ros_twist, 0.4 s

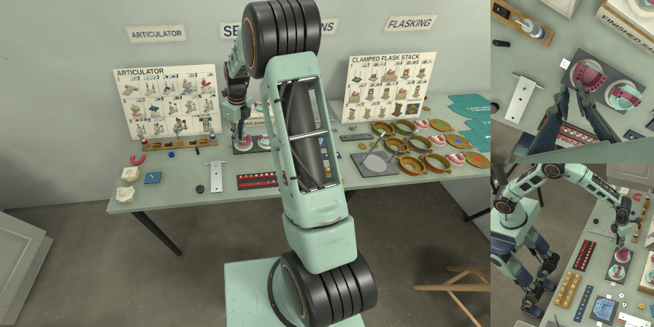R 590 91 86, 1 1 -100, 69 -72 0, 16. Base. Camera -5 127 675, 61 -7 -79, -11 -99 0

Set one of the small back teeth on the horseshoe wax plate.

twist: {linear: {x: -0.240, y: 0.023, z: -0.014}, angular: {x: -0.01, y: -0.01, z: 1.13}}
gripper: {position: 0.016}
cmd_vel: {linear: {x: 0.000, y: 0.000}, angular: {z: 0.000}}
